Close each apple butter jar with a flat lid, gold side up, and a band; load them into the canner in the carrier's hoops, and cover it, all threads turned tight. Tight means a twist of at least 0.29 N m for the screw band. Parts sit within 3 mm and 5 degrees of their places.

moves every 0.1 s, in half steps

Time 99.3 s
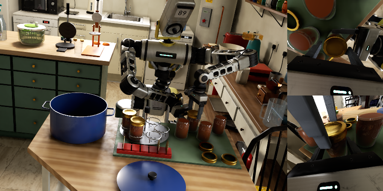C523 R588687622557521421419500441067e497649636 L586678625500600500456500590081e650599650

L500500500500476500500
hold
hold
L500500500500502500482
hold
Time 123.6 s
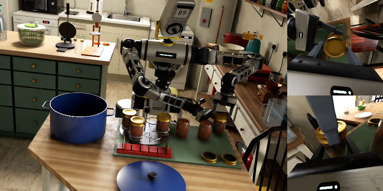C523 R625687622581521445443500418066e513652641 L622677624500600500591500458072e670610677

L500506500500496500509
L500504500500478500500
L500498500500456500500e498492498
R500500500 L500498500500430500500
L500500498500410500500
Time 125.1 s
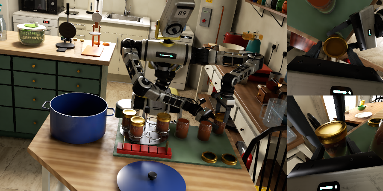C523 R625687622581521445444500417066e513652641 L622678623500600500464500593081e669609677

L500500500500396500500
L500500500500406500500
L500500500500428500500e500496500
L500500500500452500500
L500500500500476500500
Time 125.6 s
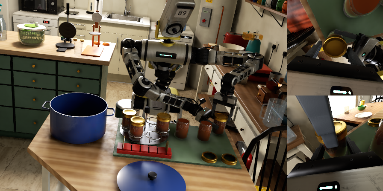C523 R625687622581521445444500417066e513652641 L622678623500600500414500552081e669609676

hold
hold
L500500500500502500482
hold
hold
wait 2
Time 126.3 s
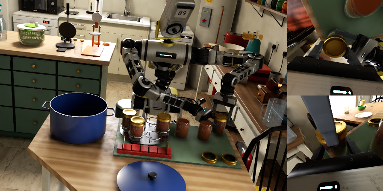C523 R625687622581521445444500417066e513652641 L622678623500600500414500551072e669609676

L500500500500510500500
L500500500500526500500
L500500500500554500500
L500500500500580500500
L500500500500600500500e500496500
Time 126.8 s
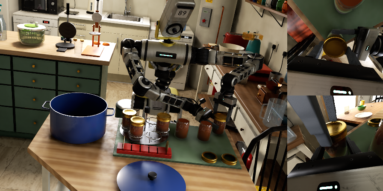C523 R625687622581521445444500417066e513652641 L622678623500600500438500579072e669610676

L500500500500610500500
L500500500500614500500
L500500500500616500500
L500500500500616500500e498498498
L500500498500616500500
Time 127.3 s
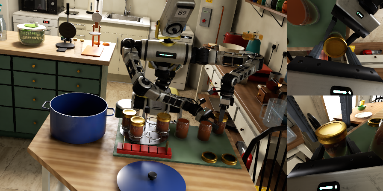C523 R625687622581521445444500417066e513652641 L622678624500600500536500593072e669610677

L500500498500614500500
L500500498500612500500
L500500498500604500500e500498500
L500500498500592500500
L500500498500574500500
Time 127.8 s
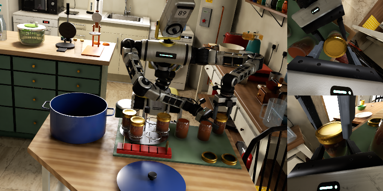C523 R625687622581521445443500418066e513652641 L622678624500600500597500524072e669610676

L500500500500558500500
L500500500498544500500
L500500500500532500500
L500500500500520500500
hold
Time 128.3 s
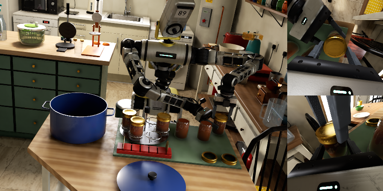C523 R625688622579522442441499419067e514652642 L622678623500600500600500493071e669610676

hold
R502500502502492498519
R500498504
R494496506 L500500502500502500500
R487494509 L500500502500492500500
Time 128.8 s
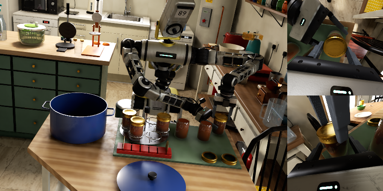C523 R624687622580521445443500418085e513652641 L622678623500600500599500490071e669610677

R471484518 L500500502500490500500
R456470527 L500500500500490500500
R452442527
R455418521
R458400507506502500500
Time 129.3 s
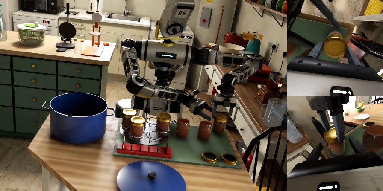C523 R614676628581521445444501417085e503647635 L622678624500600500600500496071e669610677

R456396495514506497500 L500496500
R435412482530510494500 L500486500
R410436474546514493500 L498474500e498488500
R388456467558520490500 L496458498500500500500
R375468464565526488500 L490444499
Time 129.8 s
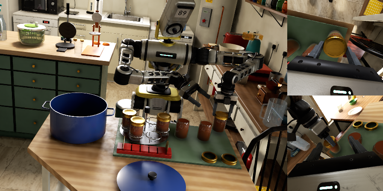C523 R594655624577534446437528428085e483634630 L622674624500600500600500496071e669609677

R369472462567530488500 L476448498500496500500
R366472464567532490500 L456460497500494500500
R364474466565536490500 L430476498500490500500
R362476469564540492500 L412488502500488500500e464466440
R362484469562542492500 L404498504500488500500e456466433
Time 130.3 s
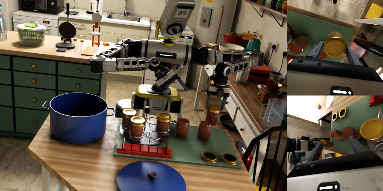C523 R559648615566558452427565478085e451625639 L608665623500600500600500503071e664602668

R362492471558544494500 L404498504500488500500e448466431
R362498473556546494500 L402498502500488500500
R360498475554548497500 L402498498500486502500
R358498475552552499500 L402496496500486502500
R358498475550554499500e448480565 L404496500500488500500
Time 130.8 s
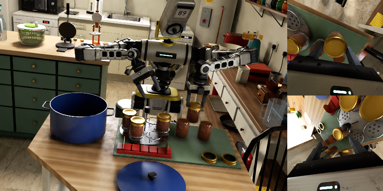C523 R522647608550577461435564542085e429619657 L582665623500600500599500515071e648596649

R356496477546554501500e458480559 L404498502500488500500
R354492479544556503500 L404498502498486502500
R355488481540558503500 L404498504498486502500
R355488481538560506500 L406496506500488500500e412488465
R359486481534558506500e489486523 L406496508500488500500e410488472
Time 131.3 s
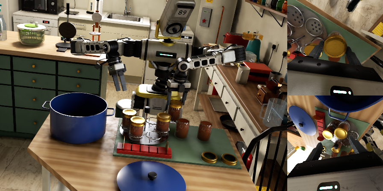C523 R484645603532591473469537588085e421616670 L557665624500600500596500527071e625592636

R371486484530554506500 L408496506500488500500e412492477
R401488488522542507500 L414498499500488502500e417500481
R435494494516528507500 L423498489500490502500e425504487
R468496496508514505500 L443498482500492500500
L463496482498494500500
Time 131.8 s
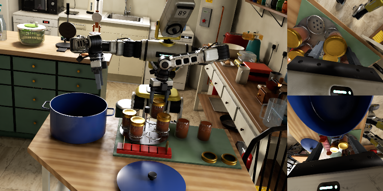C523 R462642600521596481499519598085e421613672 L535665623500600501593499536071e605592632

L483496489
hold
L500498500
hold
hold
L502500500
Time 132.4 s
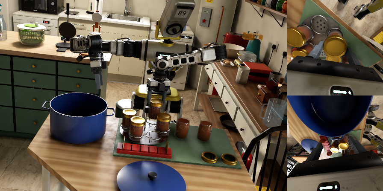C523 R462642600520596481499519598085e421613672 L533665622500600500593500538071e602592632

L502504500
L500512500
L500520502
L500530502
L500534502
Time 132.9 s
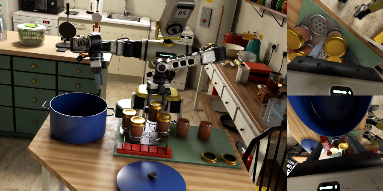C523 R462642600520596481499519598085e421613672 L533670622500600500593500538071e602594631

L500530500
L500522500
L500514500
L500506500
L500502500
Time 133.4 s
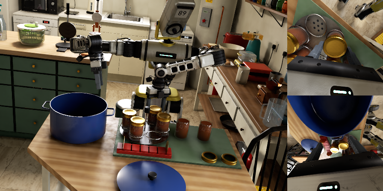C523 R462642600520596481499519598085e421613672 L533676622500600500593500538071e601598630

hold
hold
R500500500500500500462 L500500500500500500512
hold
hold
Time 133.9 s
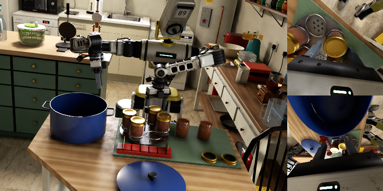C523 R462642600520596481499519598047e421613672 L533676622500600500593500538083e601598630

hold
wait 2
L500492502
L500476502
R508502499 L504454498500496500500
R522504501502500502500 L512434493500488500500
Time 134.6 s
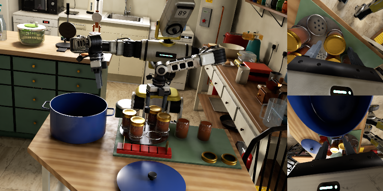C523 R462642600520596481499519598047e421613672 L533671622500600500592500539083e602595631

R546508503504498506500 L527432488502468500500
R574512503507494510500 L549444479500444500500e543460519
R599518506509492511500 L568466470500424500500e555466521
R611520507511492513500 L582482463500408500500e564476522
R615520507511492515500 L588492460500398500500e566482524
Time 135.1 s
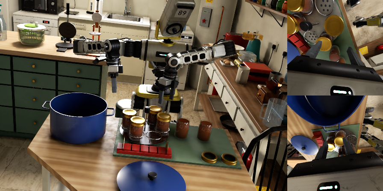C523 R483646601513599489493512599047e429612658 L547659615500600500558500581083e615587636

R617520507511492513500 L588494460500396500500e562484526
R615520507511492513500 L590492460500396500500e558488526
R611524505511494511500 L590492460500396500500e554490529
R600528504509494509500 L590494460500396500500e548490527
R584538503506496506500 L590494460500396500500e544492527
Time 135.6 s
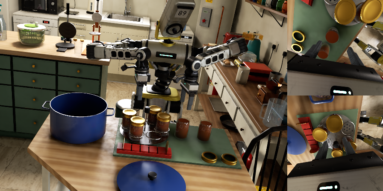C523 R512652603501600499486501599047e450610639 L571657605500600500466500594083e630583643

R562538502 L588492460500396498500e538492526
R540532501 L588492460500396498500e539508520
R522516501500500500500 L586492461500398500500e539516518
R510508499 L584496463500404500500e537524514
L568494470500420500500e527520508
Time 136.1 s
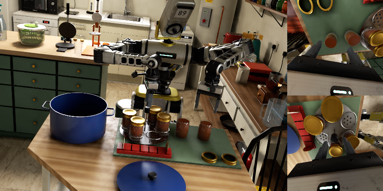C523 R522659603500600500485499599047e458613635 L594655594500600500404500529083e641586648

L547496479500442498500
L527498488500466498500
R498500500
L502500498500498500500
L500500500
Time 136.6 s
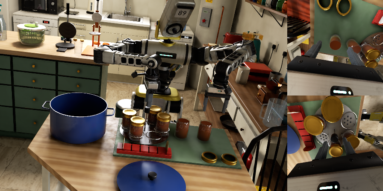C523 R522659603500600500485500599047e458613635 L601655591500600500400500500083e643587649

hold
R500504500
R500514498
R500526498500498500500
R500538496
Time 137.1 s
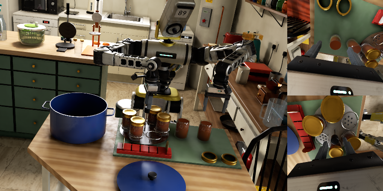C523 R522663603500600500484500599047e458614635 L601655591500600500400500500083e643587649

R500546498
R500550498
R500542500
R500530500e500508500
R500516500
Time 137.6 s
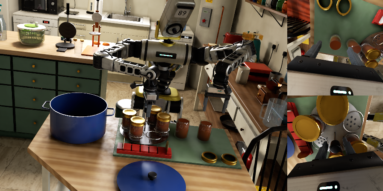C523 R522673602500600500484500599047e458619635 L601655591500600500400500500083e643587649

R500506500
hold
hold
hold
R500500500500500500460
R500500500500500500460
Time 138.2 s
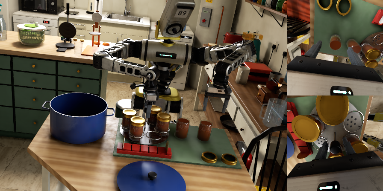C523 R522673602500600500484500599033e458619635 L601655591500600500400500500083e643587649

R500500500500500500460
R500500500500500500490
R500500500500500500490
R500500500500500500490
hold
R500498500
R500492500
R500486500
R500476500
R500468500
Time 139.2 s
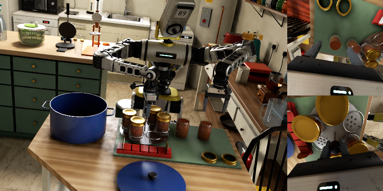C523 R522673603500600501484499599027e458619635 L601655591500600500400500500083e643587649

R502462498
R504468500
R502464500
hold
hold
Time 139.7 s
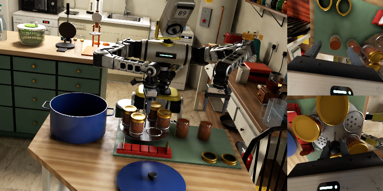C523 R522668602500600500484500599027e458617635 L601655591500600500400500500083e643587649

hold
hold
R500480502
R500472502
R502458502
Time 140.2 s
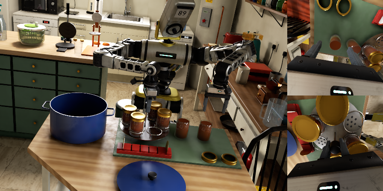C523 R522667602500600501484499599027e458616635 L601655591500600500400500500083e643587649

R502448502
R502430502
R500418500
R500410500e506458502
R498408500e504458504
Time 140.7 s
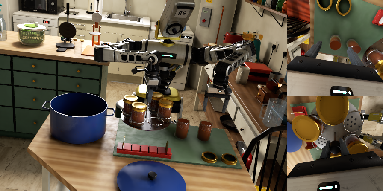C523 R522652602500600501484499599027e459609635 L601655591500600500400500500083e643587649

R490410501e501450508
R478414499e489442517
R460428497e475452524
R444440496e466460528
R430456494e454470535
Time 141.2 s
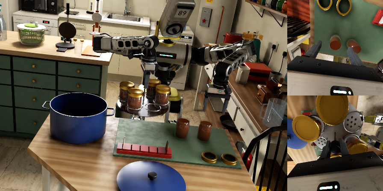C523 R514635601500600501484499599027e455598639 L601655591500600500400500500083e643587649

R419466493e452480535
R413476493e446498537
R409482494e448502537
R407486494e450508537
R407486494e454508537
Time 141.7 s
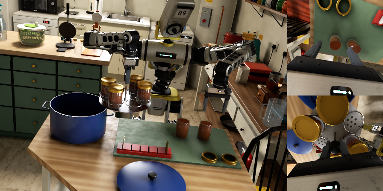C523 R490632599500600500484500599027e442598648 L601655591500600500400500500083e643587649

R407486494e460510535
R407486492e464510534
R407488492e468506534
R409486494e472502534
R409486494498502500500e476504530
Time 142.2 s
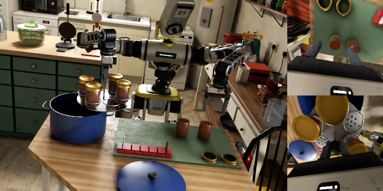C523 R465632597500600500484500599027e432601656 L601655591500600500400500500083e643587649

R411484494e481506523
R415486493e487502517
R422486495e491498515
R436484496e495498510
R452484497e498494506
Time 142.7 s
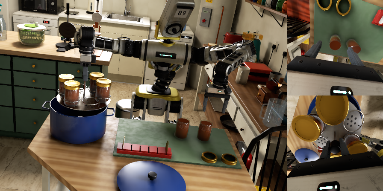C523 R443632595500600500485500599027e428602661 L601655591500600500400500500083e643587649

R472486498e500498504
R486484499e502496502
Re504496498
R502484502
hold
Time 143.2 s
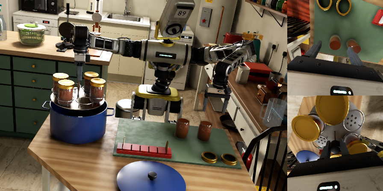C523 R438632594500600500485500599027e428603661 L601655591500600500400500500083e643587649

hold
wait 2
R504484506
hold
R504482506
R504484504
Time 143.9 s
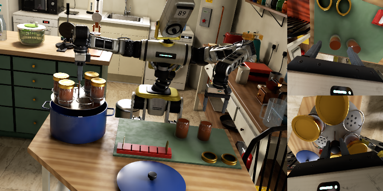C523 R438632595500600500485500599027e428603662 L601655591500600500400500500083e643587649

hold
R502486502
R502490502500500500500
R502494502500500498500
R504504502
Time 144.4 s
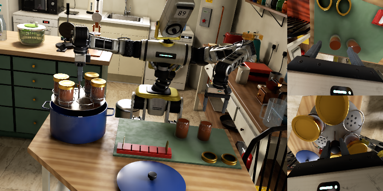C523 R438633595501600500485500599027e428603662 L601655591500600500400500500083e643587649

R504512502500500498500
R502520502500500498500
R500524504e493508510
R502528504e493508510
R504534504e493514510
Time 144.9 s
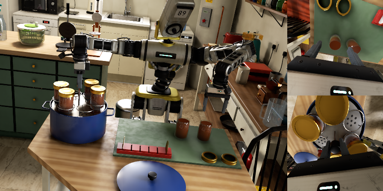C523 R439643595502600500485501599027e426606664 L601655591500600500400500500083e643587649

R502540502e494518504
R500546502e494516506
R502548502e495514508
R502548504e495514508
R502546502e496518504
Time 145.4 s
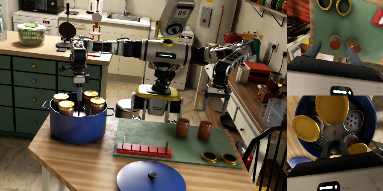C523 R439660595502600500485501599027e424612665 L601655591500600500400500500083e643587649

R502546502e498516502
R502540502e498514502
R502530504e498512502
R502514504e500502500
R502502502
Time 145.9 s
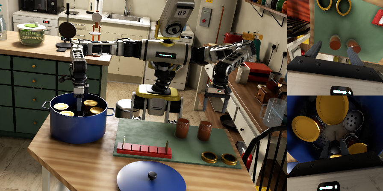C523 R439672595502600500485500599027e424616666 L601655591500600500400500500083e643587649

R502490500
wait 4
R500484502
hold
hold
hold
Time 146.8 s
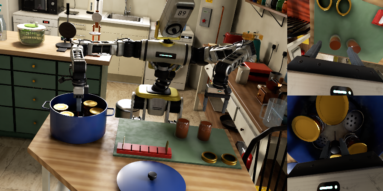C523 R438672595502600500485500599027e424616666 L601655591500600500400500500083e643587649

R502486502
R502488502
R502492502
R504496502498500502500
R504498502
R502496502
